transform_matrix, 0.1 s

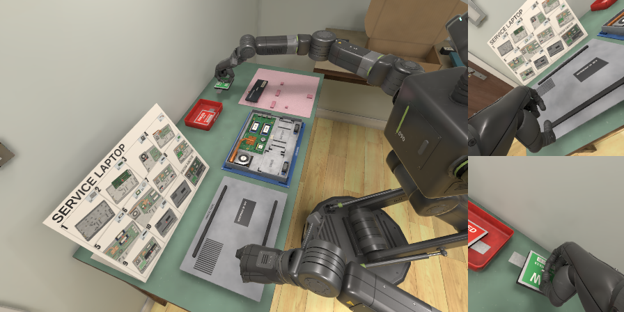R 671 -553 65, 6 -3 -100, 90 -43 6, 0, tips 18 39 106, 19 52 108, 7 45 63, -10 41 57, -22 41 52. L 595 300 71, 5 -2 -100, -92 38 -6, 11, tips 17 -28 106, 18 -66 108, 7 -43 74, -10 -40 66, -22 -39 59. Base. Camera 637 473 697, 0 -66 -76, -100 3 -3
right matrix: 0.428 0.902 0.056 0.671 0.904 -0.427 -0.029 -0.553 -0.002 0.063 -0.998 0.065; gripper: 0.000; thumb: 0.018 0.039 0.106; index: 0.019 0.052 0.108; middle: 0.007 0.045 0.063; ring: -0.010 0.041 0.057; little: -0.022 0.041 0.052
left matrix: -0.379 -0.924 0.052 0.595 -0.925 0.379 -0.022 0.300 0.001 -0.056 -0.998 0.071; gripper: 0.011; thumb: 0.017 -0.028 0.106; index: 0.018 -0.066 0.108; middle: 0.007 -0.043 0.074; ring: -0.010 -0.040 0.066; little: -0.022 -0.039 0.059
base: 0.000 0.000 0.000

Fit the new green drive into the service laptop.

right matrix: 0.281 0.958 0.059 0.664 0.960 -0.281 -0.020 -0.532 -0.002 0.062 -0.998 0.070; thumb: 0.022 0.062 0.088; index: 0.024 0.030 0.088; ring: -0.010 0.043 0.056; little: -0.022 0.042 0.051
left matrix: -0.379 -0.924 0.051 0.595 -0.925 0.379 -0.022 0.300 0.001 -0.056 -0.998 0.071; index: 0.018 -0.065 0.108; ring: -0.010 -0.041 0.066; little: -0.021 -0.039 0.059
